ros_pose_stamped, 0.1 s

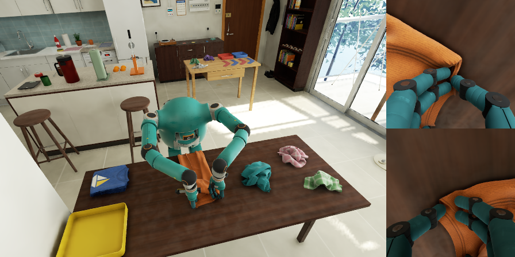R 641 -55 19, -10 7 -99, -98 17 11, 11, tips 0 -15 145, 12 14 147, -12 13 146. L 632 70 23, 0 -6 -100, 87 50 -4, 0, tips 0 9 146, 12 -8 147, -12 -6 147. Base. Camera 1275 -147 959, -81 14 -58, 20 98 -5
right_pose: {position: {x: 0.6410, y: -0.0551, z: 0.0186}, orientation: {x: 0.642, y: -0.765, z: -0.059, w: 0.015}}
right_gripper: {position: 0.0115}
right_thumb: {thumb_x: 0.0000, thumb_y: -0.0152, thumb_z: 0.1452}
right_index: {index_x: 0.0115, index_y: 0.0135, index_z: 0.1466}
right_middle: {middle_x: -0.0115, middle_y: 0.0133, middle_z: 0.1465}
left_pose: {position: {x: 0.6322, y: 0.0700, z: 0.0230}, orientation: {x: 0.501, y: 0.865, z: -0.029, w: 0.014}}
left_gripper: {position: 0.0000}
left_thumb: {thumb_x: 0.0000, thumb_y: 0.0090, thumb_z: 0.1455}
left_index: {index_x: 0.0115, index_y: -0.0085, index_z: 0.1468}
left_middle: {middle_x: -0.0115, middle_y: -0.0059, middle_z: 0.1470}
base: {forward: 0.0000, left: 0.0000, turn_left: 0.000}

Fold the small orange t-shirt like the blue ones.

right_pose: {position: {x: 0.6389, y: -0.0547, z: 0.0156}, orientation: {x: 0.641, y: -0.765, z: -0.059, w: 0.016}}
right_gripper: {position: 0.0000}
right_thumb: {thumb_x: 0.0000, thumb_y: -0.0111, thumb_z: 0.1452}
right_index: {index_x: 0.0115, index_y: 0.0086, index_z: 0.1466}
right_middle: {middle_x: -0.0115, middle_y: 0.0088, middle_z: 0.1465}
left_pose: {position: {x: 0.6326, y: 0.0700, z: 0.0228}, orientation: {x: 0.501, y: 0.865, z: -0.029, w: 0.014}}
left_thumb: {thumb_x: 0.0000, thumb_y: 0.0040, thumb_z: 0.1455}
left_index: {index_x: 0.0115, index_y: -0.0035, index_z: 0.1468}
left_middle: {middle_x: -0.0115, middle_y: -0.0005, middle_z: 0.1470}
